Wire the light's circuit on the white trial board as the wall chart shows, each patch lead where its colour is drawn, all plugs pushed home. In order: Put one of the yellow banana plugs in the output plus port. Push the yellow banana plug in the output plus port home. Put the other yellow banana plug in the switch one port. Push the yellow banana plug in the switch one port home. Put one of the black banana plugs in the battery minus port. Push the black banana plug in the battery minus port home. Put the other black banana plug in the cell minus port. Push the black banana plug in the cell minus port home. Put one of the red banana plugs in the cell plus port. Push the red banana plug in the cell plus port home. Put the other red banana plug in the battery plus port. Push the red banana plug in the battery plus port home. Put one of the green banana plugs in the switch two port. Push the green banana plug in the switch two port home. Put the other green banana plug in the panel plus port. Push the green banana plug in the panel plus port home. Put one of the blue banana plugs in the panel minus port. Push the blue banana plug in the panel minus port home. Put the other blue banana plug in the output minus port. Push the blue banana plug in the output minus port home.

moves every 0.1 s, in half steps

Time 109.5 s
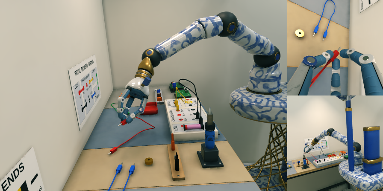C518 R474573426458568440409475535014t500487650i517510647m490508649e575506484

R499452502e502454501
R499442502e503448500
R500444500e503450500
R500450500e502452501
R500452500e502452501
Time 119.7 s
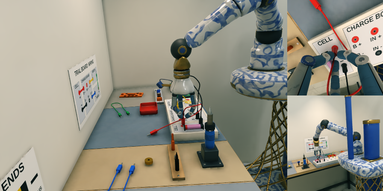C518 R527586452500600501583500555010t500490647i511506647m487508647e597482458

Rm504497500
R500504500t500504498i495497497m504498498
R500510500t500511495i487493492m511494493
R500516500t500513493i485491490m514492491
R502518501t500509496i490494494m510493494
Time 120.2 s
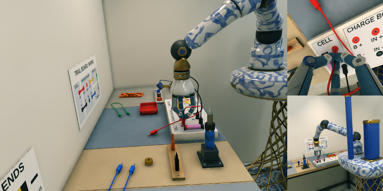C518 R527588452500600500583500555000t500494645i504503644m492507645e596483457

R502522501t500507497i492495495m509493495
R500526500i493495496m508494495
R500528500t500506497i494495496m507494496
Rt500505498i495496497m505495497
R503514500m506494497
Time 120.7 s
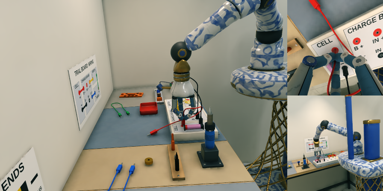C518 R527589452500600500583500555000t500494645i504504644m492507645e595484458

R503504500t500507497i493495496m507494496
R503500500i492494495m508493495
Rt500506497i494495496m506494496
hold
Ri495496497m505495497
R500500500t500505498
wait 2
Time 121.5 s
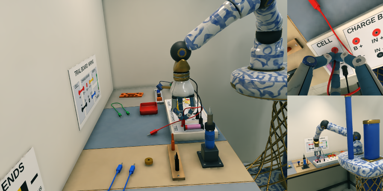C518 R527589452500600501583500555000t500493646i505504645m493506645e596483458

hold
hold
R500500500
hold
hold
hold
R500500500
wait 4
Rt500500499i500499499m501498499
Rt500491500i508504501m493502500
Rt500485501i514508502m488505502
Rt500484501i515508502m487506502
Rt500491500i510506501m489506501
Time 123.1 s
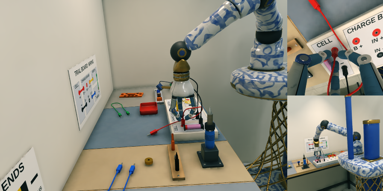C518 R527589452500600501583500555022t500480647i516509646m484510646e596483458

Rt500497500i504502500m492504500
Rm495503500
hold
hold
R500494500m499500501
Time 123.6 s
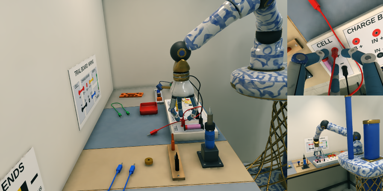C518 R526589452500600501583500555033t500477647i520512646m477514646e596484458

R503470500m500499501
R504442498
R503410500500498500500m501499500
R497388500499492502500
R489384502500472507500m501499499
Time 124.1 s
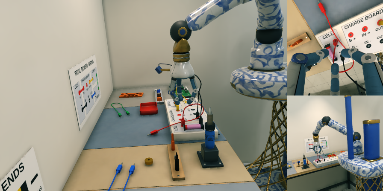C518 R526568452498600500581502559032t500477647i520512646m478512647e600474461

R479396502501450516500m502499499
R463418501503434520500
R444444502505430521500m501500500
R432484503508430523500
R428520501510430524500
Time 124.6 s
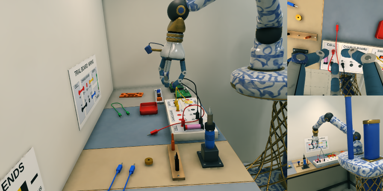C518 R513554453481598498533508594031t500477647i520511646m479512646e601466468

R438546501512430525500
R448562500516430526500e476520500
R462574502519430525500e478520497
R470582501520432527500
R479592502523434526500
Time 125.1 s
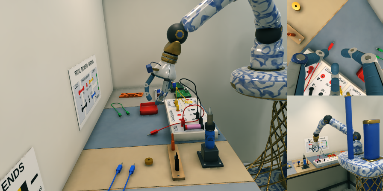C518 R501571452462592495471493595031t500477647i520511646m480512646e594471469

R487598501523440526500
R494602501518454520500
R499598502512470514500
R502582501507484507500
R503562500
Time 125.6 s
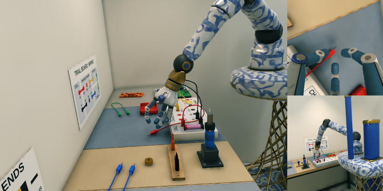C518 R499594452452587494445475580031t500477647i520511646m480512646e585480469

R502532501
R502512501
hold
hold
Rt500503500i498499500m502499500
R497500500501508498500t500503499i496498499m504498499
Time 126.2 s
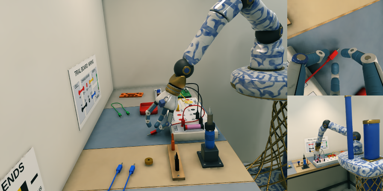C518 R499597453452587494446476580029t500478647i519511646m480512646e584483469

R496502502501518498500t500511496i486492494m514492494
R494502501503522500500t500501500i499500500m501500500
R494502501503520500500t500507497i492496496m508495496
R497504500503512500500t500496502i506503503m495503503
R499506502
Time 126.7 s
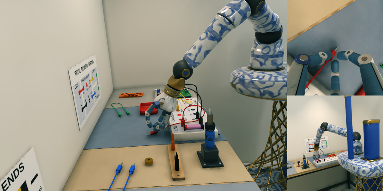C518 R498598453452588503458474587016t500483645i513508644m487508644e588489461

R499508502
R500510500
R500510500
R500508500
R502508501
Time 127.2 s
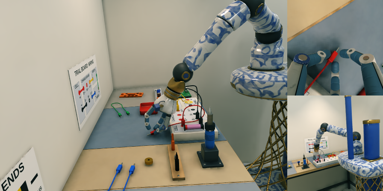C518 R498600453452588503458474587023t500480646i517510646m483510646e588490460

R502510501
hold
R500504500
hold
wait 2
Rt500510500m508495500
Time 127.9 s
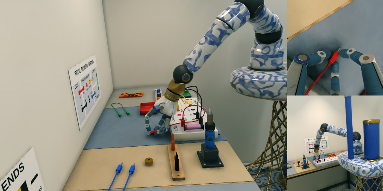C518 R498602453452588503458474587023t500480646i517510646m483510646e587491460

hold
Rt500508500
Rt500506500m508495499
Rt500508498m512492496
Rt500510497m512490495
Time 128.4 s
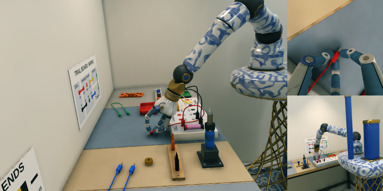C518 R498602453452588503458474587015t500488648i517510646m488509649e587491460

Rt500512495
Rt500512494
Rt500512493
hold
hold
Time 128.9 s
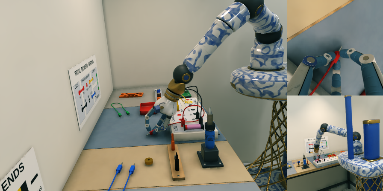C518 R498602453452588503458474587013t500493646i517510646m488511650e587491460

hold
R502468501498502499500
R503434502493506495500
R509408509479516481500
R512396514468526465500
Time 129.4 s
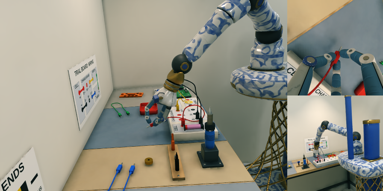C518 R499591454457590499461482590013t500493646i517510646m487511650e588482464

R514394518461532455500
R517400517461536448500
R522406521463538442500
R527414524467540440500
R538426529472540436500
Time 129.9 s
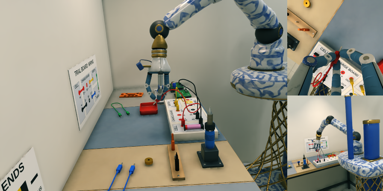C518 R506566458496597476495524597013t500493646i517510646m487511650e582471482

R549442535477538435500
R561474538482536431500
R567508540486536429500
R556552535490532427500
R539584525495528431500
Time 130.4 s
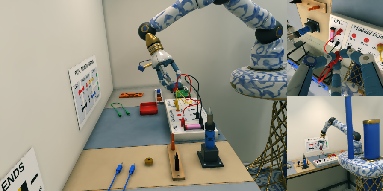C518 R522562466539581457542526587013t500493646i517510646m487512650e571478493

R520602517497522442500
R510602510498514457500
R505584503499508477500
R502562501
R502532501
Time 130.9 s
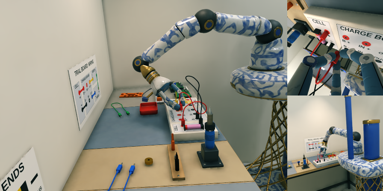C518 R525585468558565450558511581013t500493646i517510646m487511650e559503499

hold
R500502500
hold
hold
R497502500
R496504499500500503500
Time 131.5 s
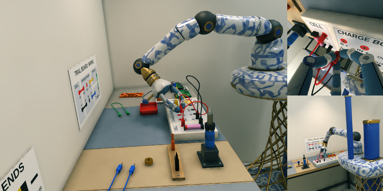C518 R525586468557565450558511581013t500493646i517510646m487511650e559504499

R496506499
R496504499500500503500
R494506501500500503500
R494506501
R498508499
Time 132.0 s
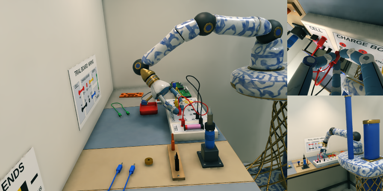C518 R523588468556567451558512581013t500493646i517510646m487511650e559505499

R501508498e503506492
R504508498
R506506499
R504506501
R503506500502500501500
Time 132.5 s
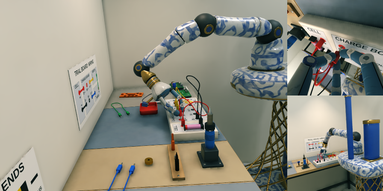C518 R524590468556567450558512581013t500493646i517510646m487511650e559506498

R501506498507500505500
R500504500513500506500
R501504498520500509500
R500506497526500511500
R502506497528500512500
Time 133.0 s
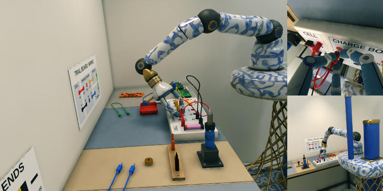C518 R524591468551576460557505582013t500494645i517510646m486511651e562502492

R501506498526500511500
R501504498517500507500
hold
hold
hold
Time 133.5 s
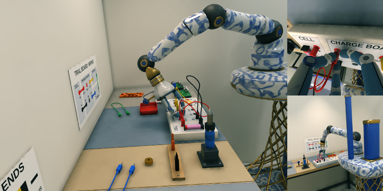C518 R524592468547583469557498582013t500494645i517510646m486511651e565498487

R501500498507500510500t500497501m510491495
R502496497515500523500t500499500m503497498
R506494495522500535500m500501500
R506494495526500540500t500500499i501501500m499501500
R508488496527498541500t500499500i502501500m499501500
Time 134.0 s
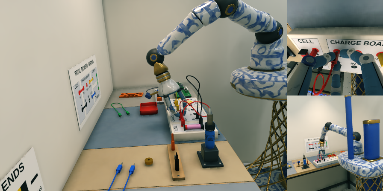C518 R524592468528594481558499582016t500492646i518510646m485512651e574487478

R511484495527498541500t500498500i503502500m498501500
R513480495525500537500t500493500i506503500m495502498
R515480496521500529500t500486500i507504500m493502497e571466455
R511484498512500518500t500487500i505503500m496500497e546482469
R507490497t500493501i501501500m499499498e522492486
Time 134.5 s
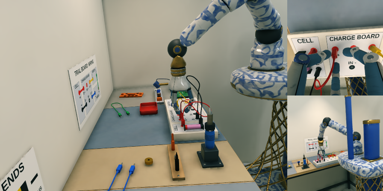C518 R527587467500600499558500582033t500479646i524514646m479513648e591476466

R503496500t500499501i498499500m501498499
Ri497498500m501498499
Ri496498500
Ri496498500
Rt500503500i498499500m503498500
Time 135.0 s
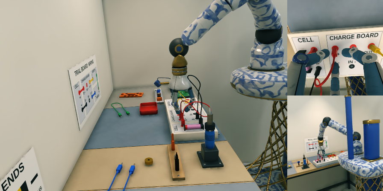C518 R527587467500600500558500582030t500478647i521512646m480511647e592475466

Rt500505500i496498500m505497500
R499498502t500505500i496498500
Rt500505500i496498500m505497500
Rt500505500i496498500m505497500
Rt500505500i496498500m505497500
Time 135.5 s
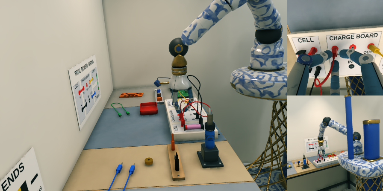C518 R527587467500600500558500582017t500485647i516509646m486508647e592475466

Rt500505500i496498500m505497500
Rt500504500i496497500
R500500500i496497500
R500506500i496497500
R500512500t500503499i497499499m505497498
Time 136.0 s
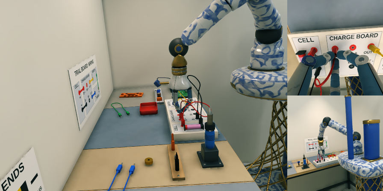C518 R527587467500600500558500582005t500490647i511506647m491505647e592476466

R500516500t500507497i493496496m510494495
R500518500m509495495
R500522500t500503499i500500499m505497498
R500524500
R500520500
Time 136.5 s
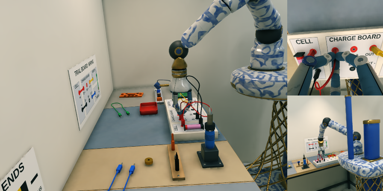C518 R527589467500600500558501582002t500492646i508505645m492506647e591477466

R500518500t500504499i498498499m507495497
R502510501t500505498i495497498m509493496
R502500501t500506497i494496497m510492494
Ri496497498m509493495
R500500500t500505498i498499499m508494496
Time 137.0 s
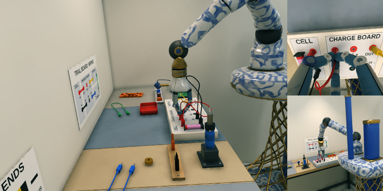C518 R527589467500600500558500582000t500492646i506503644m492506647e591477466

Rt500503498i501500500m506496497
Rt500503499m505496498
Rt500502499i501501501
Rt500498499i504502501m501499498
Rt500491500i509505502m493503499
Rt500486500i512507501m488506499
Ri510506501m488506500
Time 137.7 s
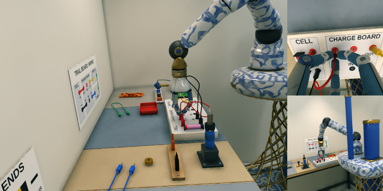C518 R527589467500600500558500582015t500484646i514508646m488507646e591477466

hold
Rt500497500
hold
hold
hold
R500496500
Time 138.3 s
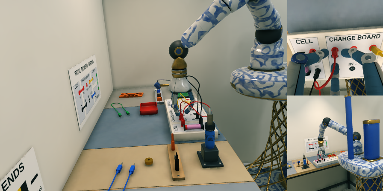C518 R527589467500600500558500582031t500477646i520512646m480512646e591477466

R500474500
R500444500
R502414501
R502394501
R500384500
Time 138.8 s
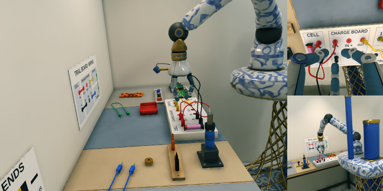C518 R527570467499600500558501582031t500476646i520512646m480512646e597468469

R500380500501500498500
R500380500
R499384502501496498500
R499398502494476498500
R499418502490456497500
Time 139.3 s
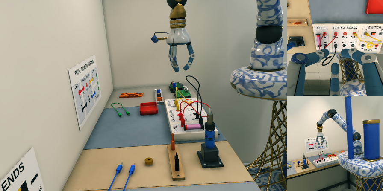C518 R527541467500600497548503588031t500476646i520512646m480512646e604457477

R498436503487450498500
R499454502488456499500
R500474500493474500500e499494512
hold
hold
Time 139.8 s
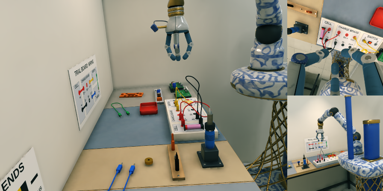C518 R527533467502600491524508597031t500476646i520512646m480512646e605453483

R500500500
hold
B505496500
B513490500
B523482500
B531477500
